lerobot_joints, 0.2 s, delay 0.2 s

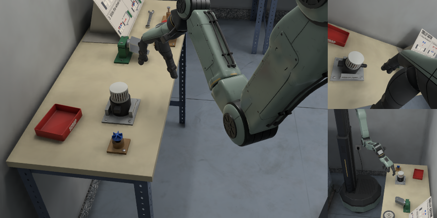R joints 63 17 102 16 -86 -24, 400 -475 1002, -1 1 -100, 81 -59 -1, 113, tips 19 -10 148, 30 120 151, 8 123 150, -13 48 80. Torso joints 766. Camera 253 468 1657, 10 -74 -66, -99 -11 -3
{"j1.pos": 63.3, "j2.pos": 16.6, "j3.pos": 102.2, "j4.pos": 15.8, "j5.pos": -85.8, "j6.pos": -23.8, "grip.pos": 98, "thumb_x.pos": 19.5, "thumb_y.pos": -10.4, "thumb_z.pos": 148.2, "index_x.pos": 30.3, "index_y.pos": 120.4, "index_z.pos": 150.7, "middle_x.pos": 8.0, "middle_y.pos": 123.0, "middle_z.pos": 149.9, "ring_x.pos": -13.4, "ring_y.pos": 48.3, "ring_z.pos": 80.3, "t1.pos": 766.0}

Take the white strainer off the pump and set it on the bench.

{"j1.pos": 49.2, "j2.pos": 17.6, "j3.pos": 98.6, "j4.pos": 1.2, "j5.pos": -79.2, "j6.pos": -1.5, "grip.pos": 98, "thumb_x.pos": 19.5, "thumb_y.pos": -9.7, "thumb_z.pos": 148.0, "index_x.pos": 30.2, "index_y.pos": 122.3, "index_z.pos": 149.8, "middle_x.pos": 8.0, "middle_y.pos": 123.7, "middle_z.pos": 149.9, "ring_x.pos": -13.2, "ring_y.pos": 48.3, "ring_z.pos": 80.6, "t1.pos": 766.0}
